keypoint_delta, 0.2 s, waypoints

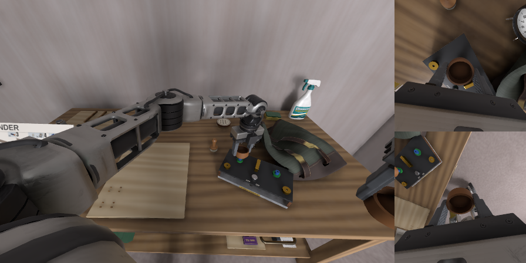R 295 216 93, 0 100 0, 64 0 -77, 57. L 186 425 413, -1 100 0, 96 1 27, 56. Base. Head 30 38. Camera 1316, 0 62 79, 100 0 0

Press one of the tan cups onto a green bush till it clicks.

R500500501506500493493500508 L499501499493499499512500505 B501500500 E499500
